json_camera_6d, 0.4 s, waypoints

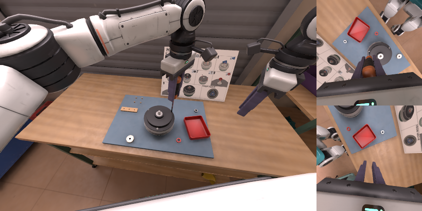R 311 15 385, 0 66 75, 61 -59 52, 22. L 65 -41 437, 0 65 76, -65 58 -50, 29. Base. Head -8 49. Camera 510, 0 -66 -75
{"right": {"position": [0.311, 0.015, 0.385], "rotation": [-0.789, -0.464, 0.403, 0.615, -0.592, 0.522], "gripper": 0.022}, "left": {"position": [0.065, -0.041, 0.437], "rotation": [0.764, 0.490, -0.420, -0.646, 0.577, -0.500], "gripper": 0.029}, "base": [0.000, 0.000, 0.000], "head": [-0.143, 0.855]}

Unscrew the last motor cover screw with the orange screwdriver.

{"right": {"position": [0.311, 0.015, 0.385], "rotation": [-0.789, -0.463, 0.404, 0.614, -0.592, 0.522], "gripper": 0.022}, "left": {"position": [0.064, -0.040, 0.437], "rotation": [0.971, -0.184, 0.154, 0.240, 0.737, -0.631], "gripper": 0.000}, "base": [0.000, 0.000, 0.000], "head": [-0.143, 0.855]}
